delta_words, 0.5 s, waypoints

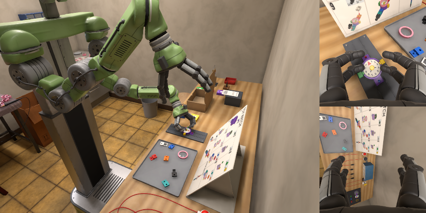R 65 262 498, 42 90 -9, 84 -42 -35, 126, tips 18 -74 147, 18 74 147, -18 74 147, -18 -74 147. L 134 705 850, 36 68 -64, -87 0 -50, 37, tips 18 28 134, 18 -25 134, -18 -27 133, -18 26 134. Base. Camera 748, -3 53 85, 100 5 0

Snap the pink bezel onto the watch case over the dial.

R right 0 L left 3 up 18 near 13 cw 1 open 16t500506501i500491501m500493501r500508501 B500500500
